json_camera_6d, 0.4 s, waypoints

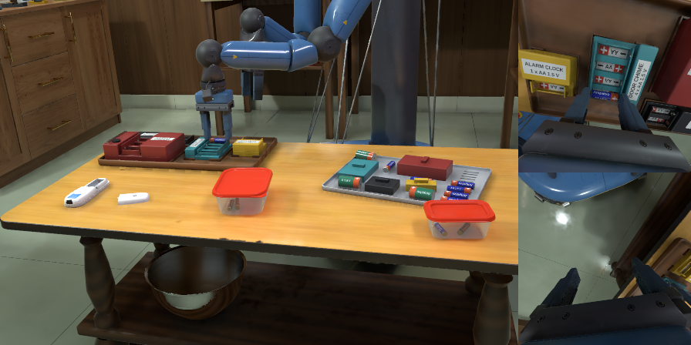R -23 -247 1763, -1 96 27, 36 25 -90, 94. L -115 -107 1570, 7 93 36, -96 -4 29, 52. Base. Camera 505, -6 -93 -36
{"right": {"position": [-0.023, -0.247, 1.763], "rotation": [0.933, -0.089, 0.349, 0.360, 0.254, -0.898], "gripper": 0.094}, "left": {"position": [-0.115, -0.107, 1.570], "rotation": [-0.289, 0.363, -0.886, -0.955, -0.044, 0.293], "gripper": 0.052}, "base": [0.000, 0.000, 0.000]}

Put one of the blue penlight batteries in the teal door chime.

{"right": {"position": [-0.023, -0.247, 1.763], "rotation": [0.933, -0.089, 0.349, 0.360, 0.254, -0.898], "gripper": 0.094}, "left": {"position": [-0.116, -0.113, 1.568], "rotation": [-0.288, 0.363, -0.886, -0.955, -0.044, 0.293], "gripper": 0.052}, "base": [0.000, 0.000, 0.000]}
